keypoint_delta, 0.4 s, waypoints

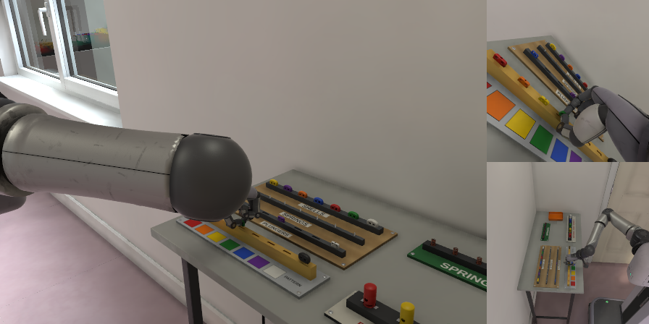R -23 450 793, 8 99 6, 82 -10 56, 0, tips 15 32 90, 16 45 92, 5 37 56, -8 35 50. Base. Camera 1265, -2 38 93, 100 5 0

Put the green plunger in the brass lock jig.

R501507500496501497504500502t500504498i500497499m500500500r500500500 B500500500
